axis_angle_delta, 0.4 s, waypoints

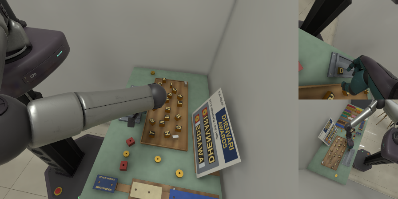R 414 123 77, 15 31 -94, -91 42 0, 21, tips 15 22 124, 16 72 125, 7 43 73, -10 40 64, -21 39 58. Base. Camera 546 -294 610, -14 67 -73, 98 22 1

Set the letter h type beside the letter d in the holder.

position: 4.3 -2.0 0.4; rotation: -0.10 0.11 -0.99 39.9; gripper: 2.1; thumb: 0.0 0.0 0.0; index: -0.1 0.0 0.0; middle: 0.0 0.0 0.0; ring: 0.0 0.0 0.2; little: 0.0 0.0 0.1
base: 0.0 0.0 0.0
